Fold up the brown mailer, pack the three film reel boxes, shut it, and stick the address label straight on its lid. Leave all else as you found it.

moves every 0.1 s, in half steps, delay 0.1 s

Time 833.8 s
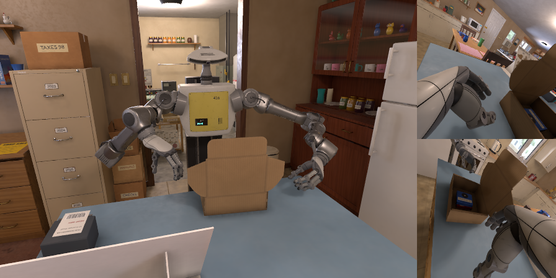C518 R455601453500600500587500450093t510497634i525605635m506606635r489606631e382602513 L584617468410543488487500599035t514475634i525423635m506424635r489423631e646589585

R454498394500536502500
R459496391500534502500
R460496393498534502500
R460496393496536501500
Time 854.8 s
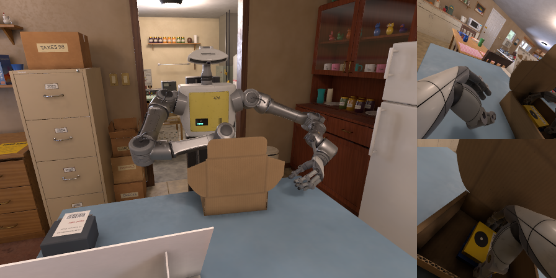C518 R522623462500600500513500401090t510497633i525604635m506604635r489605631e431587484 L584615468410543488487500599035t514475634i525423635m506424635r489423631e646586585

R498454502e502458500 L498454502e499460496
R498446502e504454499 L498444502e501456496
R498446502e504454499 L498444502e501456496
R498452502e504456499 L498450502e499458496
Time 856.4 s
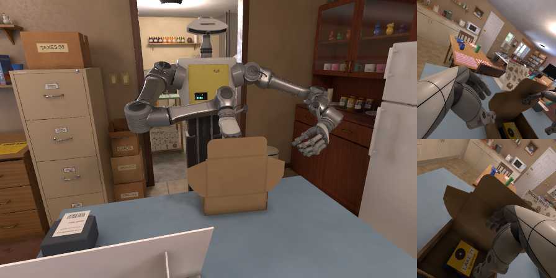C518 R523587462500600500513500401090t510497633i525604635m506604635r489605631e431550484 L584579468410543488487500599035t514475634i525423635m506424635r489423631e646549585

R498464502e502460502 L498464502e495466495
R498476502e502470502 L498476502e495478495
R498488502 L496488501
hold
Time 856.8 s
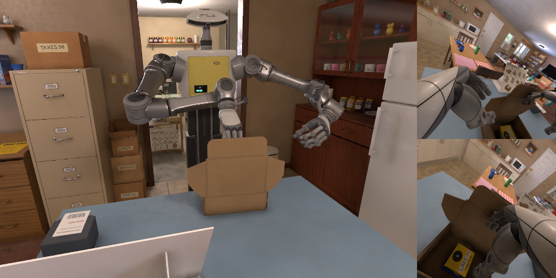C518 R523581463500600500514500401090t510497633i525604635m506604635r489605631e430544484 L584573468410543488487500599035t514475634i525423635m506424635r489423631e646544585

L498496502
hold
hold
R471500501501500492500t501504500i500498500m500498500r500498500 L496506497i500501500m500501500r500501500
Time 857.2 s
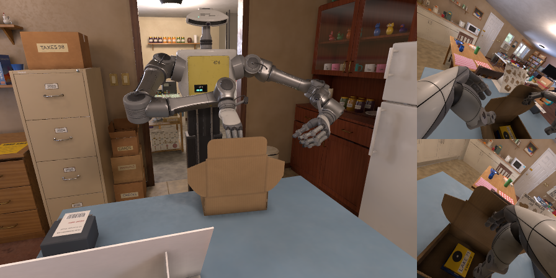C518 R523581462500600500513500401090t510497633i525604635m506604635r489605631e430544484 L584572468410543488487500599035t514475634i525423635m506424635r489423631e646544585

R443504498501500484500t501507501i500495500m500495500r500495500 L495518493t501496500i500504500m500504500r500504500
R429508497502500480500t501507501i500495500m500495500r500495500 L494522491
R429508497504500480500t501506500i500495500m500495500r500495500 L492520490i500504500m500504500r500504500
R433508498504502480500i500495500m500495500r500495500e408508534 L496522489t500497500i500504500m500504500r500504500
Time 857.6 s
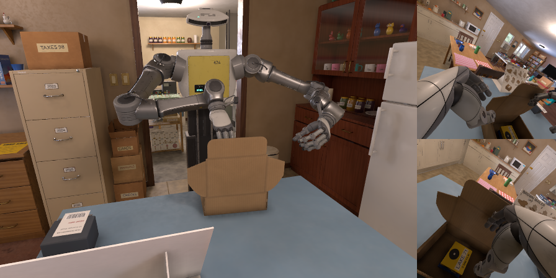C518 R511582462513599501514500401077t511505634i525598635m506599635r489599631e413548490 L584577466410543489487500599027t515471634i525427635m506428635r489427631e644548583

R435508498504502480500t501504500i500495500m500495500r500495500 L498522489i500504500m500504500r500504500
R435510498504500480500t501505500i500495500m500495500r500495500 L497522491t500497500i500504500m500505500r500504500
R433510498504500480500t501505500i500495500m500495500r500495500 L497522491t500497500i500505500m500505500r500504500
R431508498502500480500t501504500i500495500m500495500r500495500 L496522491i500505500m500505500r500504500
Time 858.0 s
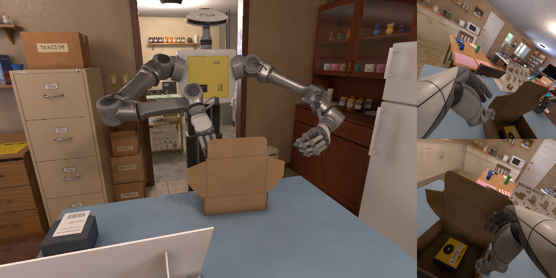C518 R498584461527596504513500401065t512511634i525592635m506593635r489593631e393550499 L584582463410543489487500599019t515468634i525433635m506434635r489432631e642552581

R434508496502500478500t501505500i500495500m500495500r500495500 L496522489t500497500i500505500m500505500r500504500
R434510496502500478500i500495500m500495500r500495500 L496522489t500497500i500505500m500505500r500504500
R436510495504500478500t501504500i500495500m500495500r500495500e426488560 L496522489t500497500i500505500m500505500r500505500
R441510491504500478500t501504500i500495500m500495500r500495500e435484555 L496522489t500497500i500505500m500505500r500505500
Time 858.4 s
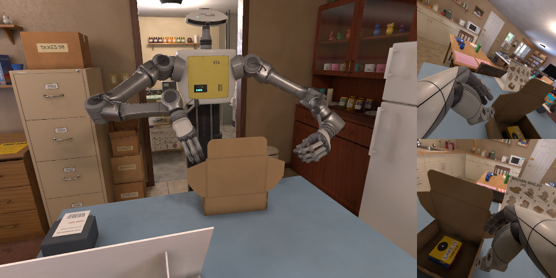C518 R486586460539592505513500401055t513515634i525586635m506587635r489587631e376549513 L583587461410543489487500599011t516465634i525438635m506439635r489437631e639556578

R448510486502500476500t501504500i500495500m500495500r500495500e448488554 L494522489t500497501i500505500m500505500r500505500
R454510484502502476500i500495500m500495500r500495500 L492520486t501497501i500505500m500504500r500505500
R460510483502502476500t501503500i500495500m500495500r500495500 L488516486t501496500r500504500
R465512481502500476500t500503500i500495500m500495500r500495500 L489514484t501494500
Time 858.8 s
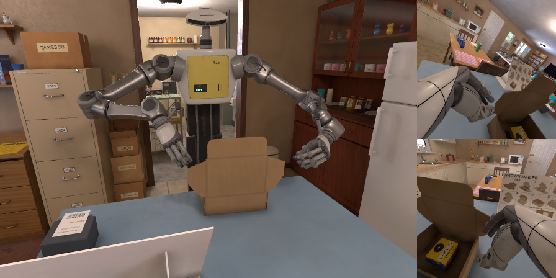C518 R477588457554584507513500401045t513519634i525580635m506581635r489581631e367547523 L582592458410543489487500599001t516462635i525444636m506445635r489443631e636559575

R467510480504500476500t501504500i500495500m500495500r500495500 L487512483t501494500
R471508479504500476500i500495500m500495500r500495500 L483508483t501495500
R473510479502502476500t501503500i500495500m500495500r500495500 L481504482t500496499i499502499m500501500
R474510477502502476500t500503500i500495500m500495500r500495500 L480500484t501492497i499505498m500502499
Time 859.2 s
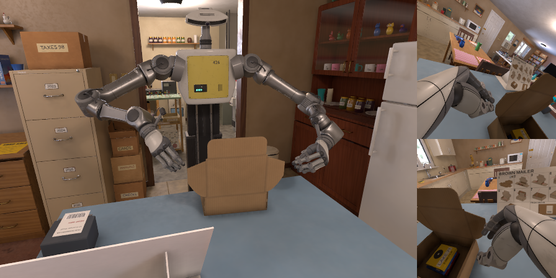C518 R471590452568573510514501401034t514523634i525573635m506574635r489574631e363546528 L579594454410543489487500599000t517457635i525445636m506445635r489445631e634561571

R476512477502500476500t501503501i500495500m500495500r500495500 L480500484t501492497
R478510478502500476500t501503501i500495500m500495500r500495500 L480498484t500497498i499503499m500501499
R478510476502502476500t501504500i500495500m500495500r500495500 L480498484t500497499
R480510474504502476500t501506500i500495500m500495500r500495500 L487498492t500497499
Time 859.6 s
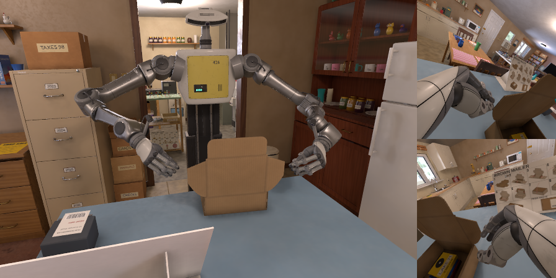C518 R466592447580560511513500401025t515527634i525567635m506568635r489568631e362545529 L575595450410543489487500599000t517456634i525445635m507446635r489445631e632562567

R485510473504500478500t501506500i500495500m500495500r500495500 Lt500496499
R497510469502500478500t501505500i500495500m500495500r500495500 Lt500496499
R512508466501502482500t501505500i500494500m500495500r500495500 Lt500496499
R532504467502502490500t501505500i500494500m500495500r500495500 Lt500496499
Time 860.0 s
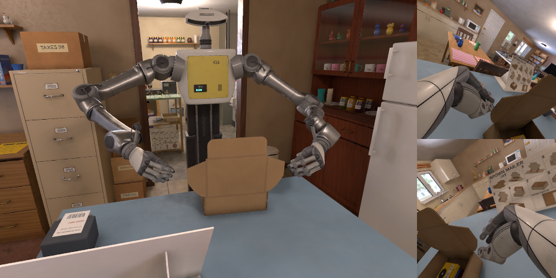C518 R465594439589544512513500401010t516534634i525560636m506561635r489561631e365540521 L573595449410543489487500599000t517456634i525445636m507446635r489445631e632562566

R543500473501500496500t501505500i500495500m500495500r500495500 Lt500496499
R531498485t501505500m500496500r500496500 Lt500496499
R513498498t501505500 Lt500496499
Rt501505500 Lt500496499
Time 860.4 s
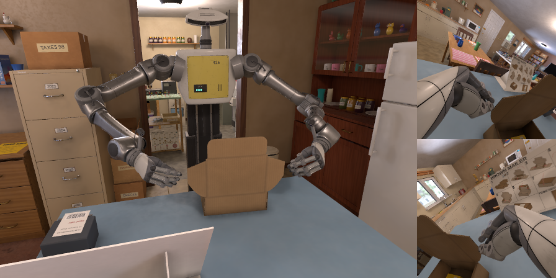C518 R471595435590542512513501401000t517540634i525555636m506556636r489556631e369542517 L574595449410543489487500599000t517456634i525445636m507446635r489445631e632562566

R499498504t501505500
R502498502t500501500i500499500m500499500 L498498502
R513498504t500506498i499496498m500498499 L488498500
R523498506t501513495i498491496m500496498 L478498500e498498487
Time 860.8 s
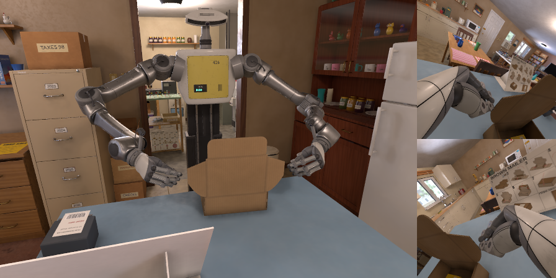C518 R472594436590542512513500401000t517543634i525555636m506554635r489556631e370544517 L573595449410543488487500599000t517456634i525445636m507446635r489445631e632562566

R527498507t502521492i497488495m500494497 L472498499e497498485
R525498509t501512495i498493497m500497498 L473498501e496500489
R518498515t500502499i499497499m500501500 L478498510i500504499m500502500r500504500e498502498
R510498524t500500499i499498499m500499500r500497500 L482498521t500494497i499506498m500503499e503500509
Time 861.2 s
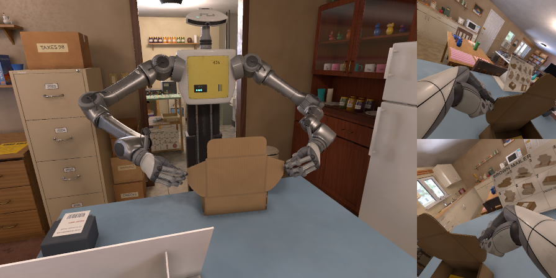C518 R477595436590542512513500401000t518546633i525555636m506553634r489556631e371550520 L568595448410543488487500599000t518456634i525446635m507446635r489445631e632561565

R509498530t501504499i499493498r500496500 L483498527t500493497e504502513
R508498532t501506498m500497499 L483498527t501492497i499506498m500503499e504502513
R511498530t500508498i498493498 L481498525t501491497e502502511
R515498529t501509497i498493497 L479498525t501490497i498506498m499503499e503500509
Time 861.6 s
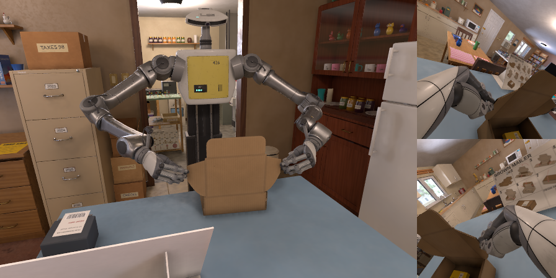C518 R477594442590543512513500401000t518546633i526553635m506553635r489552631e370555525 L567594453411543488487500599000t518456634i525448635m507447635r489448631e634561569

R522498534t501510497m500497499 L472500530t501489497
R527498541t500506498i499496498m500498499 L466498532t500493498i499503499m500502499
R534498539t500506499 L456498529t501493498
R541498532t500506498 L452498520t501493498
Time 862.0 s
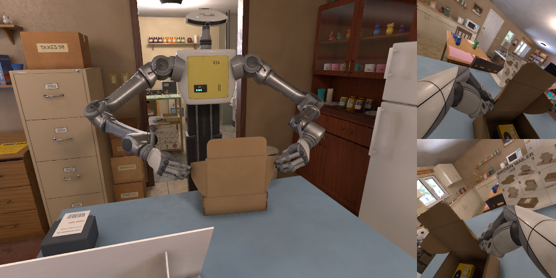C518 R481594449590543512513500401000t517544634i525552635m507552635r489552631e372563531 L561594459411543488487500599000t517456634i525447635m506448635r489448631e633563573

R545498520t501507498m500499500 L450498509t501493498
R545498512t500505499i499500500m500501501r500504500 L453500502t500495499i499501499m500499500r500496500
R529498507t501506498m500501500 L470500499t500495498
Rt501506498r500503500 L488498500t501494498
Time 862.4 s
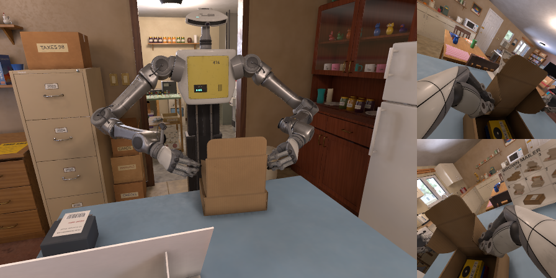C518 R490594452590542512513500401000t517543635i524552635m507553635r489553631e377571533 L552594460410543489487500599000t517457635i525447635m507447635r489447631e628570573

Rt501508497i500498498m500500499 Lt501493497i500501499
Rt501512496i499495498m500498499 L497498504t501488496i499503498m499501499
Rt501514495i499494497 Lt501487496i499504498m499502499
R502498502t501513496i499496499 Lt501489497i500501500
R492498499501500496500t500508497i499498499m500502500r500503501 L508498501499500504500t501494497i500499499m500497500r500497501
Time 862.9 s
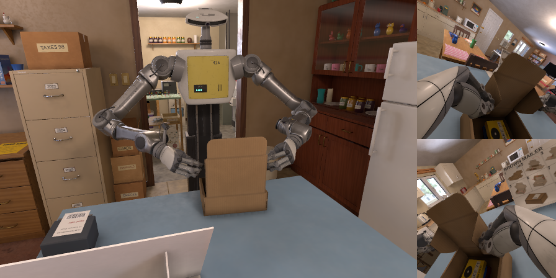C518 R490594452590542512513500401000t518545634i525553635m507553635r489555631e377571533 L551594460410543488487500599000t517456634i525447635m506447635r489445631e628571573

R479498494501500492500t499492500i502514502m500512501r500509500 L522500500498500510500t499509500i502488502m501488502r500490501
R467500490504500491500t496477501i503527502m501524502r500521501 L535500498500500512500t496523500i502475501m501477502r500478501
R466500488504500491500t495472500i501525500m500527501r500524500 L537498497500500510500t496526501i501471501m500476501r500475500
R466498486501500492500t497480499i500520497m500517499r500516500 L538498495501500506500t497518500i501475498m500484499r500483499
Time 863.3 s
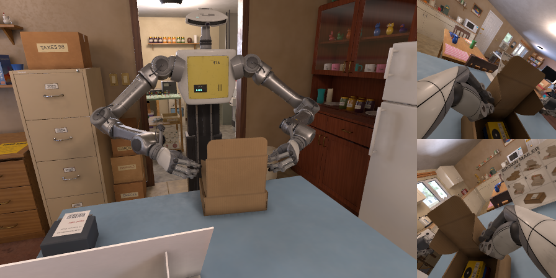C518 R485594450592537513513502401023t515531635i527570639m507571636r489570632e373565531 L556594460408536488487499599022t515470634i526432638m507430636r489429632e633563572

R466498484t499491499i498512497m499508499r500509499 L536498492i499486497m500491499
R469498482t500498500i499505499 L536498492i499497498
R471498481t500500501i499500500 L532496490500500500500i499502500r500499500
R476498475t500501500 L528498483t500499500
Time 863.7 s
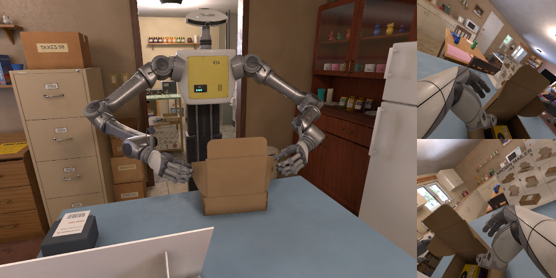C518 R479594446593534513513501401050t513517634i525584635m506583635r489583631e369556527 L564594458407535488487499599050t513482634i525415635m507417635r489417631e634562572

R485498471 L521500475t500499500
R494498466 L514500470
R502500466 L508498465500500500500
R504498466 L504498466
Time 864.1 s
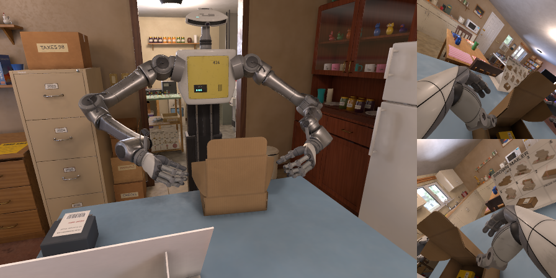C518 R476594440593534513513501401048t513518634i525583635m506583635r489584631e370548519 L568594452407534488487499599048t513481634i525417636m507417635r489416631e631564567

R506498467 L502498466
R515498474 L493496470
R525498484 L482496478
R523498494 L480498488
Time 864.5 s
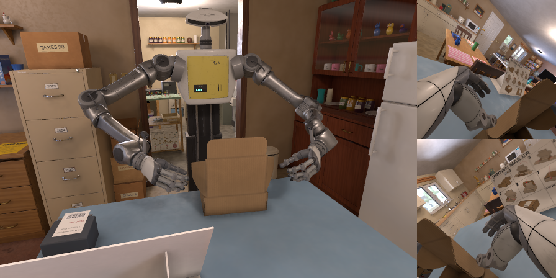C518 R479594432593534513513502401048t513518634i525583635m506583635r489584631e375546513 L566594444407534489487499599048t513481634i525417636m507417635r489416631e627565561

R512498500500502500500
hold
hold
hold
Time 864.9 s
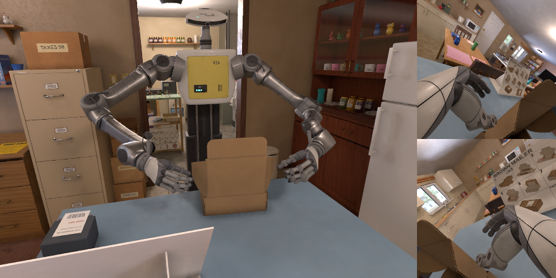C518 R481594432593534512513502401048t513518634i525583635m506583635r489584631e376549514 L565594443407534488487499599048t513481634i525417636m507417635r489416631e627565560

hold
hold
R501496504
hold
hold
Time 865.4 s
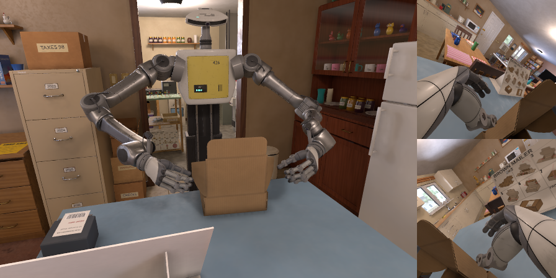C518 R481594432593534512512502401048t513518634i525583635m506583635r489584631e375549514 L565594443407534488487499599048t513481634i525417636m507417635r489416631e627565560

R502498502
hold
R505498505 L496498501e497496491
R518498513 L479498502500502500500e496496489
R528498523 L466498506e496500489
